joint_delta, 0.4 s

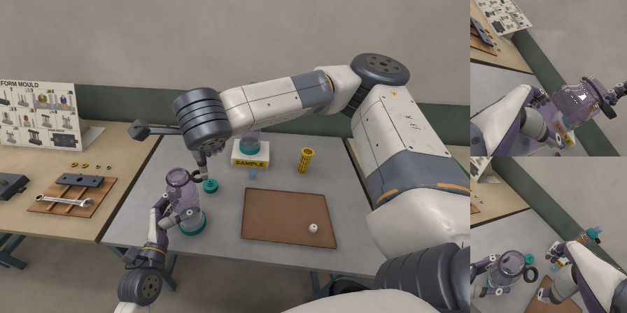R joints 100 37 -89 128 -116 102 -73, 468 -110 278, 1 2 -100, 94 -33 1, 61, tips 15 9 124, 24 85 126, 6 85 125, -10 40 64, -22 40 57. L joints -8 7 -27 110 34 -10 59, 486 -38 137, 34 -94 3, -94 -34 -1, 77, tips 16 3 126, 21 -90 127, 4 -89 126, -12 -90 122, -28 -89 109. Torso joints 717. Base. Head -25 44. Camera 124 -33 633, 65 -30 -69, -42 -91 0

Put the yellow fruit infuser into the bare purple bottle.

R480647478515460481468501t500500500i500500500m500500500r500500502l501500502 L500503500497502501501485t497476502i499510500m500511499r500505500l500501500 B500500500
